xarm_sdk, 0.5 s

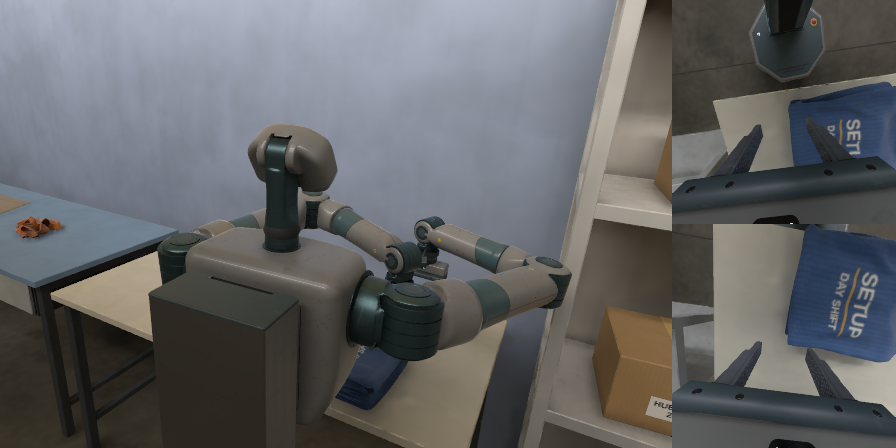R 608 -150 998, 1 4 -100, 6 100 4, 82. L 369 -138 998, 0 4 -100, 6 100 4, 81. Base. Camera -595 -384 1664, 87 37 -32, 41 -91 5
right.set_servo_cartesian([608.2, -150.2, 997.6, 178.0, 0.2, 176.3])
right.set_gripper_position(542)
left.set_servo_cartesian([369.4, -137.6, 997.6, 177.9, -0.1, 176.7])
left.set_gripper_position(537)
base.move(0.0, 0.0, 0.0)

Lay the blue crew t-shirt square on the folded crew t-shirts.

right.set_servo_cartesian([613.2, -130.6, 1038.0, 178.5, -0.2, 176.6])
right.set_gripper_position(686)
left.set_servo_cartesian([366.4, -116.9, 1038.0, 178.5, 0.1, 176.7])
left.set_gripper_position(687)
